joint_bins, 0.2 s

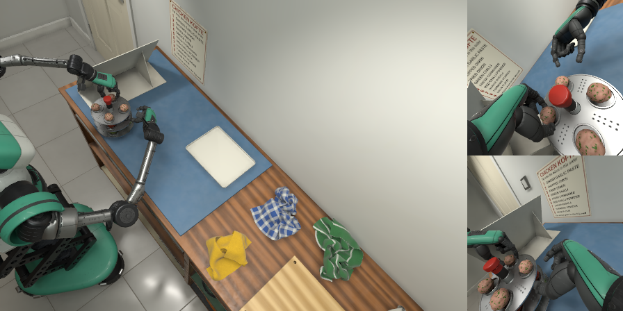R joints 69 23 -43 79 92 -58 32, 598 52 164, -34 80 -49, 92 39 0, 30, tips 15 16 124, 15 78 126, 6 43 74, -10 40 66, -21 39 59. L joints 132 59 -113 103 97 -55 16, 565 201 162, 0 0 -100, -88 47 0, 20, tips 15 -21 124, 15 -70 126, 7 -43 69, -10 -41 61, -22 -40 56. Torso joints 206. Base. Camera 226 -820 1354, 42 31 -85, 74 -65 13

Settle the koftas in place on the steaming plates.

137 113 131 96 142 113 99 78 128 128 128 128 128 128 128 128 128 128 128 128 128 128 128 128 128 128 128 128 128 128 16 128 128 128 128 128 128 128 128 128 128 128 128 128 128 128 128 128 128 128
